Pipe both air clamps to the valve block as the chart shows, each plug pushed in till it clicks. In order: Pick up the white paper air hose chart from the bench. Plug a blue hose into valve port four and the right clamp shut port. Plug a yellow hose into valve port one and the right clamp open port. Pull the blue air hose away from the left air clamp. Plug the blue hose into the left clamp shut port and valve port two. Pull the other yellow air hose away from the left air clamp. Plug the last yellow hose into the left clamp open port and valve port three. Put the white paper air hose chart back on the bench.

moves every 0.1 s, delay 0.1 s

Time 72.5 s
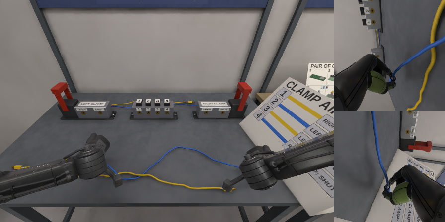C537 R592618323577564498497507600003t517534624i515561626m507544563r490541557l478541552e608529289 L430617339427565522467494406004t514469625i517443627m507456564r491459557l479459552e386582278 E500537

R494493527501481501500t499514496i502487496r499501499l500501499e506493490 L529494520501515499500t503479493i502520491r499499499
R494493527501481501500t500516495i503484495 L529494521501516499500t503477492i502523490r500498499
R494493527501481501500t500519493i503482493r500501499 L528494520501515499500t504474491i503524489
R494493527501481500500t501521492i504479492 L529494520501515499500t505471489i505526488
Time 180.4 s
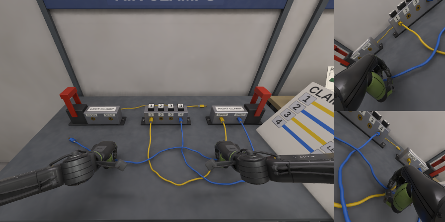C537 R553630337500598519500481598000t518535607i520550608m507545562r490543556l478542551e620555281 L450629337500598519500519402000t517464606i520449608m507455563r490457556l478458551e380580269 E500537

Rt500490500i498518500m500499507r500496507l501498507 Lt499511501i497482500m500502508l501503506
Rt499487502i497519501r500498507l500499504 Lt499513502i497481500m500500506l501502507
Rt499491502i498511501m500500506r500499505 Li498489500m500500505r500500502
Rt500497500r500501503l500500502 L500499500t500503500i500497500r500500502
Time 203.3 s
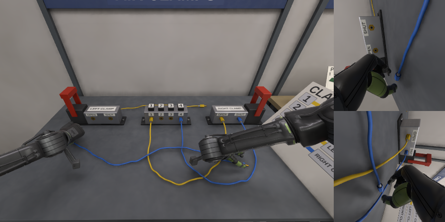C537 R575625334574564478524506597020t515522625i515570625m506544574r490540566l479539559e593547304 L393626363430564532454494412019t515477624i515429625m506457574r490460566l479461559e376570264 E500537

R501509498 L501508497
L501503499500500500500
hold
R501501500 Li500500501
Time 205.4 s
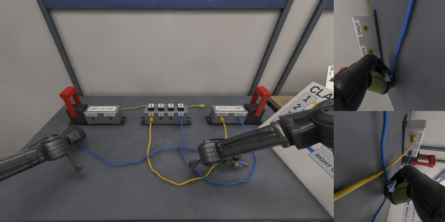C537 R574629334574564478523506597002t516536624i515561625m507544571r490540563l479540556e591548305 L393629363430564532453493412002t516466624i516441625m506456570r491460561l479461555e376572265 E500537

R482490503t500512496i503486496m500500497r500500497l500500498 L501481499t501486495i503514495m500500497l500499498e498490500
R485482503500499500500t500509497i502489497m500500497l500500498 L504479501500502500500t501489497i502511497m500500497r499499497l500499498
R489474503500497500500m500500497r500501497l500501498 L508480502500506500500m500500497
R485476506500491501500m500500497 L511484503500508500500l500499499
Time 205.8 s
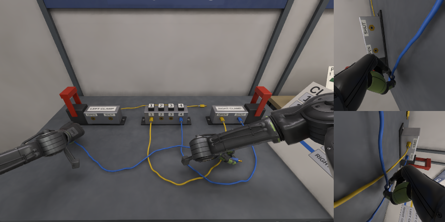C537 R567624336574564479523506597003t516535624i516561626m507544567r490540559l479540553e587546307 L393623363431564533452493412003t516467624i517441626m507456566r490460558l479460553e375568264 E500537

R479485510500485501500m500500497l500501499 L512489503501510499500m500499498r500499499l500499499
R475492513501482500500m500501498r499501499l500501499 L513493504501511499500
R475495514501481500500e488492503 L513494505500510500500
R475495513501481501500e489492502 L514494505500510500500r500498499l500499499
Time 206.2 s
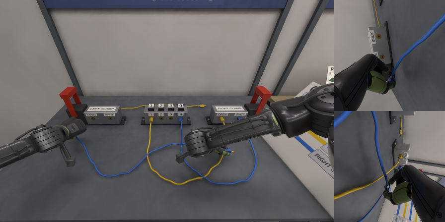C537 R559617341576564493504506600003t516535624i516561626m507545563r490541557l478541551e584542307 L398618365436564543440494420004t516467624i516441626m507455563r490459557l478459551e374567263 E500537

R475495513501482501500t500512496i502487496r500501499e493492501 L514494504501511499500
R475495512501481501500t500510497i502489496 L513494503501511499500
R476494512501481501500r500501499 L513494504500511499500
R476494513501482501500t500513496i502486495 L513493505500511499500
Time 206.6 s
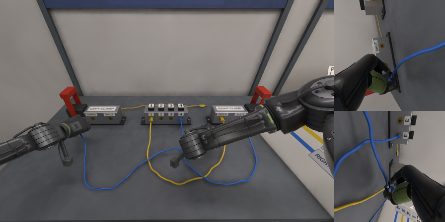C537 R548615348575565515476505597003t516535624i516561626m507545563r490542556l478542551e581538308 L404616368444565552429495430004t516467624i516441626m507455563r490457556l478458550e374566263 E500537

R476495514501482500500t500512496i501488496 L513494505501510499500
R476495513501481500500t500515495i501486495r500501500 L514494504501510499500
R477494513501481501500t501517494i502483494e498494499 L514494504500511500500
R477494513500482501500t502520493i504481493 L513494504500511500500
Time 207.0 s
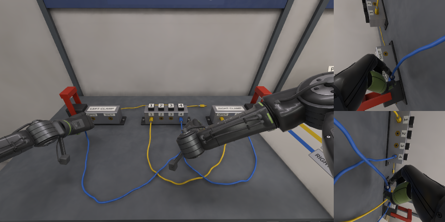C537 R536613355568565535451504587003t515535624i516560625m507545563r490543556l478542551e579537308 L410614370454565561419497442004t516467624i516441626m507455563r490457556l478458550e375564264 E500537

R477495513500482501500t502522491i504479491 L513494505501511499500
R477495513501481501500t502524490i504477490 L513495505501510499500
R478494514501481501500 L512494504500510500500
R477494514501482501500e501497499 L513493504500511500500t502487496i501511496
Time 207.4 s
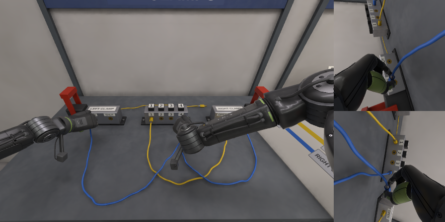C537 R526612361555565552429503570002t515535624i516560625m507545563r490543556l478542551e579535307 L416613373465565568410498456004t516467624i516441626m507455563r490457556l478458550e375563266 E500537

R477494514501482501500e499498500 L513494505500511499500
R477495513501482501500e500499500 L513495505500510499500
R478495513501481501500e500500500 L513494505501510500500
R478495514501481501500 L513494504501511500500
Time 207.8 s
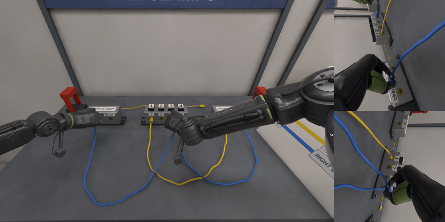C537 R514610368538565566413502549002t515535624i516560625m507545563r490543556l478542551e579534307 L421611376476565572405498470004t517467624i516441626m507455563r490457556l478458550e377560269 E500537

R478494514501482501500 L513493504501511499500
R478495514500482501500 L513494505500511499500
R477495514500481501500 L514494505500511500500
R477495514501481501500 L513494505501510500500
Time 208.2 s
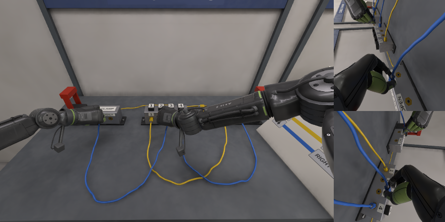C537 R503608375519565574403501523002t515535624i516560625m507545563r490543556l478542551e577535308 L427609378489565575401500486004t517467624i516441626m507455563r490457556l478458550e378562272 E500537

R480495513501483501500 L513494504501510499500
R488496508500489501500 L508496502
L504498500500502500500
Rt502520492i503480492
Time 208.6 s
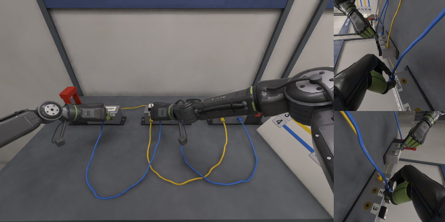C537 R494607380500564576400500500002t515535624i516560625m507545563r490543556l478542551e573535309 L432607380500564577400501499004t517467624i516441626m507455563r490457556l478458550e381565275 E500537

Rt502513496i502487496m500500499r500500499
Rt501510497i501490497
Ri502490497 L500498499
Lt500487496
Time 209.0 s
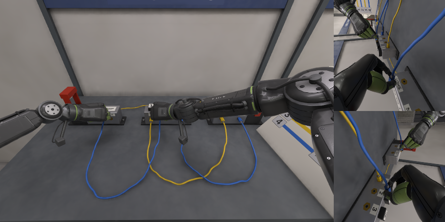C537 R494607380500564576400500500003t516535624i515561625m507545562r490543556l478542551e573536309 L432607380500564577400500499004t517467624i516441626m507455563r490457556l478458550e381565276 E500537

hold
hold
hold
R501501499 L501501499
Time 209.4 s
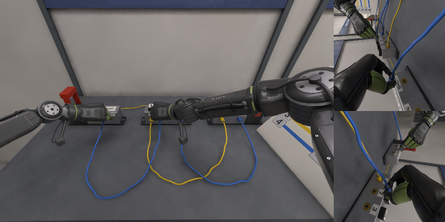C537 R494607380500564576400500500003t516535624i516561625m507545562r490543555l478542551e573536309 L432607380500564577400500499004t517467624i516441626m507455563r490457556l478458550e381565276 E500537

R502513498t501513496i502487496 L500513497500501500500t500485495i502513496e501503501
R503526497t501514495 L499524496500502500500t500484495i502514495
R503529498t501515495i502486495 L499527497
R503524500501500500500 L501522499500501501500
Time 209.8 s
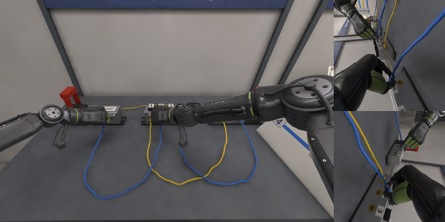C537 R494612380500565576400500500003t516535624i516561625m507545562r490543555l478542551e574541310 L431612380501564577400501501003t516467624i516441626m507455563r490457556l478458550e381566276 E500537

R502516501 L501514501
R501508502 L501505503
R500502503 L501501503
R500499504 L500499504
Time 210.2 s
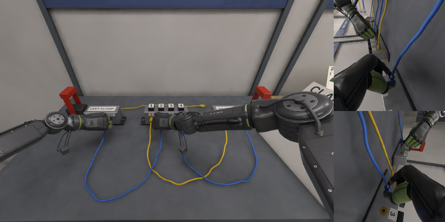C537 R495620381500564577400500500003t516535624i516560625m507545562r490543555l478542551e575549311 L431620380501564577400500502003t516467624i516441626m507455563r490457556l478458550e382570276 E500537

hold
hold
hold
hold
hold
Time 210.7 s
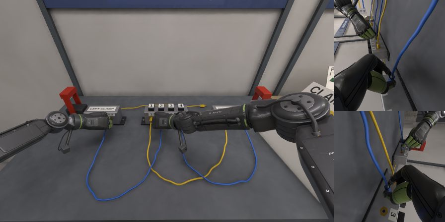C537 R495620382500564577400500500003t516535624i516560625m507545562r490543555l478542551e574550311 L431620381501564577400500502003t516467624i516441626m507455563r490457556l478458550e383571278 E500537

R502498499 L502498499
hold
hold
hold
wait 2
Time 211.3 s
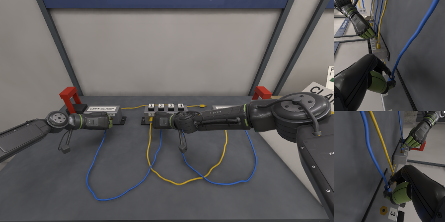C537 R495620382500564577400500500003t516535624i516560625m507545562r490543555l478542551e575550311 L431620381501564577400500501003t516467624i516441626m507455563r490457556l478458550e383571278 E500537

R500498500 L500498501
R499498502 L500499502500501500500
R499498503499500499500 L500499503
R500499502 L500498503
R501499502501500500500 L500498502
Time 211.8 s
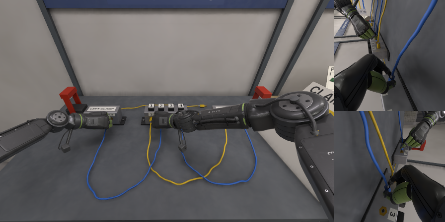C537 R494620383500565576400500500003t516535624i516560625m507545562r490543555l478542551e573549311 L431620383502564577400500502003t516467624i516441626m507455563r490457556l478458550e384571278 E500537

R502499501503500501500 L501498501501500500500
R502498501505500500500 L502498501504500500500
R501498501505500500500 L502498501507500500500
R501498502504500500500 L500498501
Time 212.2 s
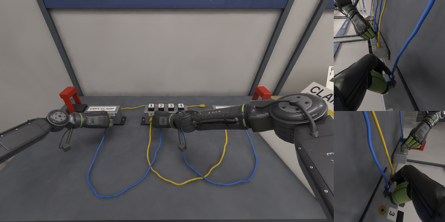C537 R494620384500562579400500499003t516535624i516560625m507545562r490543555l478542551e574551311 L431620384502563578400500502003t516467624i516441626m507455563r490457556l478458550e384572279 E500537

R502498503 L500498502
R503499504t501518493i502483494m500500501 L500498503501500500500
R503499505t501521492i503480493 L500498504t499482493i503517493
R503498507t501524490i503477491 L500498506t500478492i504521492
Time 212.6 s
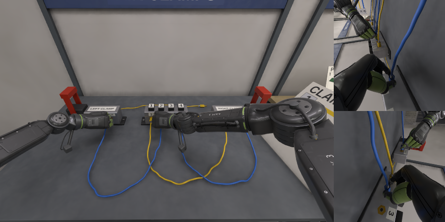C537 R495620385500559581400500499003t517535624i516560625m507545562r490543555l478542551e575553311 L431620385502559581400500503003t517467624i516441626m507455563r490457556l478458550e384574279 E500537

R504498508t501526489i504474489 L500498507t500475490i504523490
Rt501529486i505471486 L500498506t500473488i504526488
Rt502530485i506470485 Lt501470486i502529485
R503498504t501530486 Lt502469485i503531484
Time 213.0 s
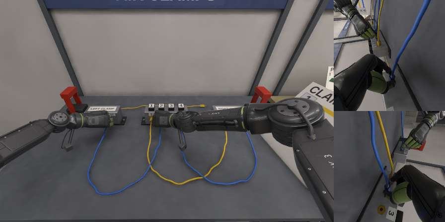C537 R495620387499559580400500499002t518536624i516560626m507545563r490543555l478542551e574553312 L431620387502559581400500503002t516466624i519441626m507455563r490457556l478458550e386574280 E500537

hold
Lt502470486
R504498504
Rt502533483i507467483 Lt503467484i506533482
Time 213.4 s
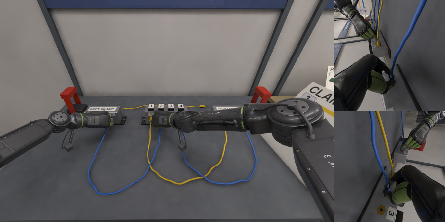C537 R494620387499559580400500499002t518536624i516560625m507545563r490543555l478542551e574553312 L431620387502559581400500503002t516465624i516441626m507455563r490457556l478458550e386574280 E500537

R504499505t502535482i507465481 L500498503t504465482i507535480
R505499506t502535481 L501498504i507536480
R506499508 L500498506t503464481
R506499510 L499498507
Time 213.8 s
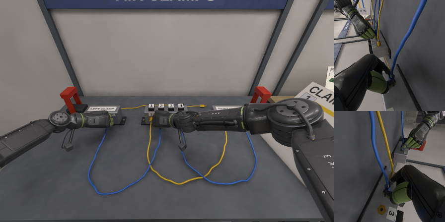C537 R494620387499559580400500498001t518537624i516560625m507545563r490543555l478542551e574554312 L431620387503559581400500503002t517465624i516441625m507455563r490457556l478458550e386575281 E500537

R506498512i507464480 L499498509501499500500
R507499514 L499498510
R508499516 L498498512
R508499517 L498498513
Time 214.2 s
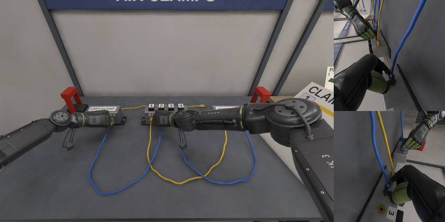C537 R495620389498560580400500498001t518537623i516560625m507545563r490543555l478542551e573554313 L431620389503559581400500503001t518465624i516441625m507455563r490457556l478458550e387575283 E500537

R509499519 L498498515t502465482i508537479
R509499520 L497498516
hold
hold
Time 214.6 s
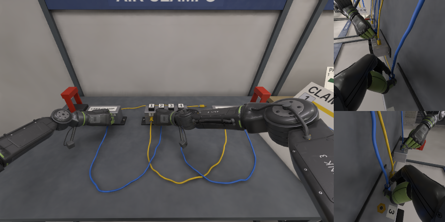C537 R495620391498560580400500497001t519538623i516561625m507545563r490543555l478542551e572554314 L431620391503559580400501504001t521464624i516441625m507455563r490457556l478458550e388576285 E500537

hold
R505499509t500526488i505471486 L499499506t499473488i505529486
R502499503t500509497i502489497 L500498501t500490497i502510497
R502499503t500499500i500501500 L501499501t500501500i499499500e496495497
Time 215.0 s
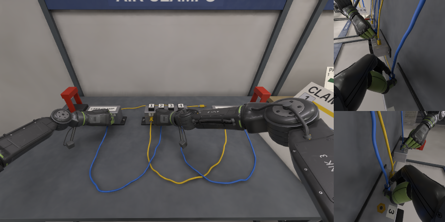C537 R495620389499559580400500498002t519537623i516561626m507545563r490543555l478542551e573554313 L431619390503559581400500503002t521465624i517441626m507455563r490457556l478458550e387575283 E500537

Rt500497500i499503500 Lt500503500i499497500
Rt500496500i499504500 Lt500504500i499495500
R503497502t498490500i499508500m500498503r500498504l500498504 L501496499t496508500i499492499m500501505r500502504l500502503
R503486500t497491501i499509500m500499504r500499503l500499503 L501485496t495507500i499491499m500501504r500501504l501503504
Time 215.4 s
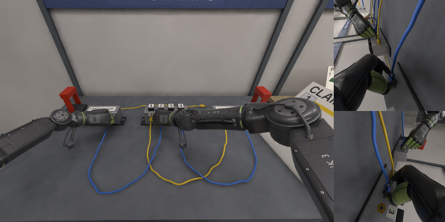C537 R495620389499559581400500499006t519533623i516563625m507545563r490543556l478542551e573553312 L431619389502559581400500502008t521469624i516437626m507455563r490457556l478458551e387574282 E500537

R502472497i498509500m500498507r500498506l501498506 L500473494t495504500i499495500m500501508r500502507l500501504
R501462493t497498500i498506500m499499507 L500464490i500499500r500500504l500501502
R500459488t498500500i499502500m499500506l500500503 L501461487i500501500m500499504r500500503l500500502
R500456484i500497500m500500502r500500502l500500502 L502456484i500502500m500500502r500500502e489478489
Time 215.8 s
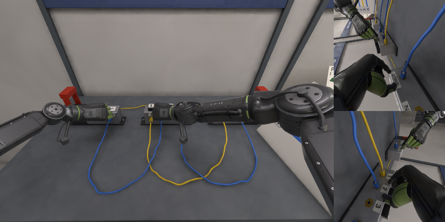C537 R495608387500559581400500499018t516525624i514573625m506543571r490540562l479539557e574544310 L431608386502559581400500502016t516475624i515430625m507457571r490459563l478460555e384569279 E500537

R501457483i501495500m500501502r500500502l500500502 L502457483m500500502l501500502e490476490
R502472488r500500502 L501472489r500500502e494485493
R501490495r500500502 L501490496m499500502r500500502l500500502e499496499
Rm500500501r500500502 Lr500501501l500500502e501502501
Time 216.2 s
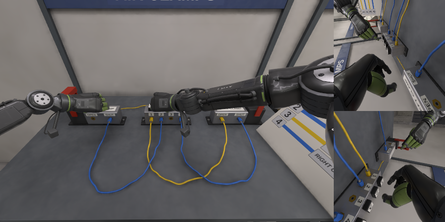C537 R495594382500559581400501500016t515525624i515569625m506544574r490540564l478539559e575529307 L431594382502558581400500502015t515475624i515432625m507457573r490459565l479461557e380561275 E500537

Lr500501501
hold
hold
Lt500504501i500495501
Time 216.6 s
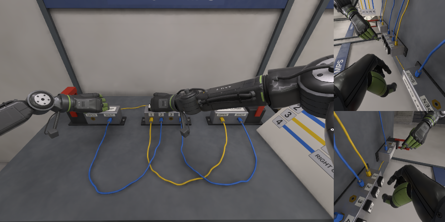C537 R495595382500559581400501500016t515525624i515569625m506543574r490540566l478539559e575529306 L431595381502559581400500502015t515475624i515432625m506457574r490460566l478461559e380561275 E500537

Lt499515502i499483502
L501498499t500528501i500472500
Lt500531498i500471497
Lt500522497i501480497
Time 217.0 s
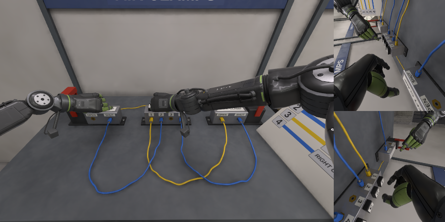C537 R495595382500559581400501500016t515525624i515569625m506543574r490540566l478539559e575529306 L431595381502559581400500502048t515496626i514408627m506457575r490460566l478461559e380561275 E500537

hold
Lt500504499
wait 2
Rt500496501i499505501
Rt500485502i499517502
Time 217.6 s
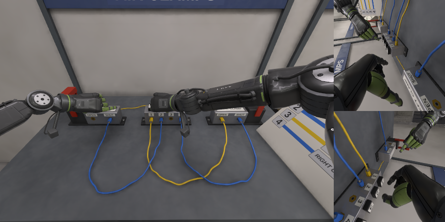C537 R495595382500559581400501500016t515525624i515569625m506543574r490540566l478539559e575529306 L431595381502559581400500502071t515512623i515396624m506457575r490460566l478461559e380561275 E500537

Rt500472501i499529500
Rt500469498i500529497
Rt500478497i501519497
Rt500489497
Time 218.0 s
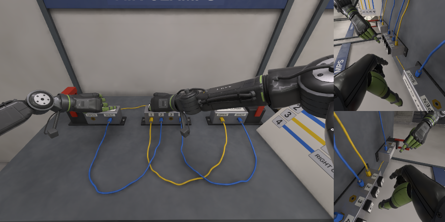C537 R495595382500559581400501500057t515499626i514597626m506543574r490540566l478539559e575529306 L431595381502559581400500502071t515512623i515396624m506457575r490460566l478461559e380561275 E500537

hold
hold
hold
hold
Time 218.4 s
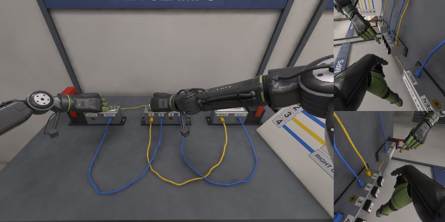C537 R495595382500559581400501500072t515488623i515606624m506543574r490540566l478539559e575529306 L431595381502559581400500502071t515512623i515396624m506457575r490460566l478461559e380561275 E500537

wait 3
B504500500
B514500500
B525501500
B535501500
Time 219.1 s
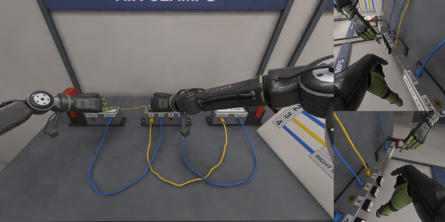C537 R495594382500559581400501500072t515488623i515606624m506543574r490540566l478539559e575529308 L431594382502558581400500502071t515512623i515396624m506457575r490460566l478461559e380561277 E500537

B543501500
B548502500
B550502500
B551501500
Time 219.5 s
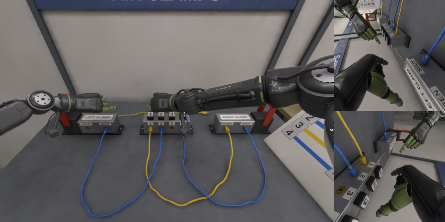C537 R495595382500559581400501500072t515488623i515606624m506543574r490540566l478539559e574529306 L431595382502559581400500502071t515512623i515396624m506457575r490460566l478461559e380561275 E500537

B547501500
B540501500
B532501500
B522501500
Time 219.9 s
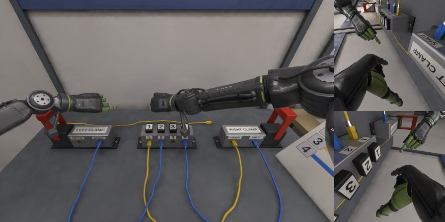C537 R495595381500559581400501500072t515488623i515606624m506543574r490540566l478539559e575529305 L431595381502559581400500502071t515512623i515396624m506457575r490460566l478461559e380561273 E500537

B511501500
hold
hold
hold
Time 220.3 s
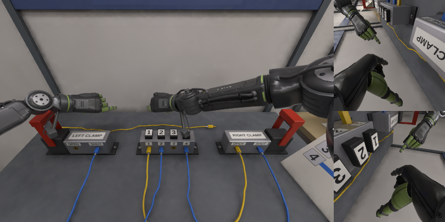C537 R495595381500559581400501500072t515488623i515606624m506543574r490540566l478539559e575528305 L431595380502559581400500502071t515512623i515396624m506457575r490460566l478461559e379561273 E500537

hold
hold
hold
hold
